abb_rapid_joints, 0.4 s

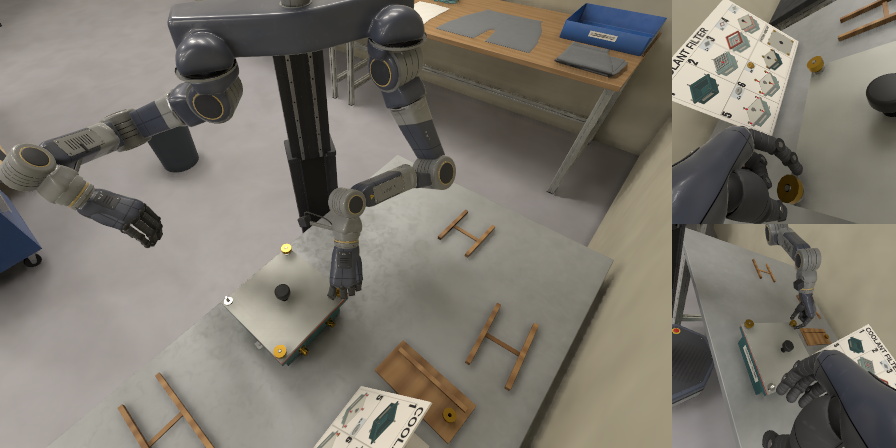R joints 107 70 -69 95 110 -109 -80, 267 -436 322, 0 -1 -100, 26 97 -1, 40, tips 15 19 124, 21 74 126, 4 74 125, -13 75 122, -28 76 109. L joints 31 29 -91 102 2 -75 49, 412 -19 124, 0 0 -100, -95 30 0, 7, tips -4 -31 125, 33 -62 125, 7 -43 71, -9 -41 64, -22 -40 58. Torso joints 754. Base. Camera 855 -88 916, -64 10 -76, 22 97 -5
T_ROB_R: MoveAbsJ [106.7,70.1,-69.3,94.8,109.5,-109.1,-80.2], vmax, fine, tool0;
T_ROB_R: g_MoveTo 39.7;
T_ROB_R: Set_thumb [15.0,19.2,124.4];
T_ROB_R: Set_index [21.3,74.2,125.6];
T_ROB_R: Set_middle [4.3,73.6,125.4];
T_ROB_R: Set_ring [-13.0,74.7,122.0];
T_ROB_R: Set_little [-27.6,76.1,109.3];
T_ROB_L: MoveAbsJ [30.9,28.9,-90.8,101.9,1.6,-74.9,49.3], vmax, fine, tool0;
T_ROB_L: g_MoveTo 6.6;
T_ROB_L: Set_thumb [-3.8,-30.7,124.5];
T_ROB_L: Set_index [32.8,-61.6,125.1];
T_ROB_L: Set_middle [6.5,-43.0,71.0];
T_ROB_L: Set_ring [-9.5,-40.5,63.8];
T_ROB_L: Set_little [-21.7,-40.0,57.6];
Set_torso [754.4];
Set_base [0.0,0.0,0.0];

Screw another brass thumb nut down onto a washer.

T_ROB_R: g_MoveTo 39.8;
T_ROB_R: Set_thumb [15.2,19.0,124.4];
T_ROB_R: Set_index [21.3,73.7,125.6];
T_ROB_R: Set_middle [4.3,73.5,125.3];
T_ROB_R: Set_little [-28.0,76.6,109.3];
T_ROB_L: g_MoveTo 20.4;
T_ROB_L: Set_thumb [16.8,-22.6,124.3];
T_ROB_L: Set_index [14.6,-69.6,124.7];
T_ROB_L: Set_middle [6.5,-43.0,70.3];
T_ROB_L: Set_ring [-9.5,-40.5,63.9];
T_ROB_L: Set_little [-21.5,-40.0,57.6];
